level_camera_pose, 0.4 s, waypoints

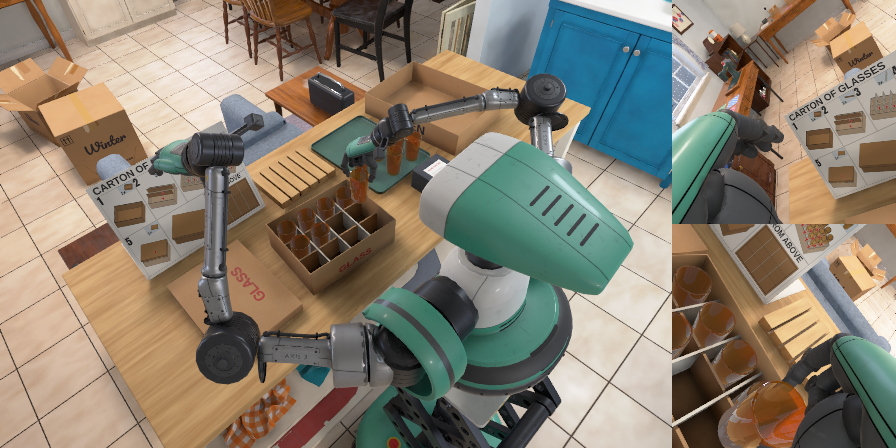R 20 824 894, 1 100 0, -92 1 39, 33, tips 15 14 124, 15 79 125, 7 45 62, -10 43 56, -22 42 50. L -315 574 626, -21 96 17, 76 27 -58, 96, tips 15 12 123, 21 -106 124, 4 -106 125, -13 -107 122, -28 -104 102. Base. Camera 1029, -4 75 66, 100 5 0
R505706474501600500408501539033t500500500i500500500m500500500r500500500l500500500 L421644407479596517576527442096t500500500i500500500m500500500r500500500l500500500 B500500500

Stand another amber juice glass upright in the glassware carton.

R505706472501600500408501539018t501515498i501485498m500500501r500499500 L421643407479596517577527442096
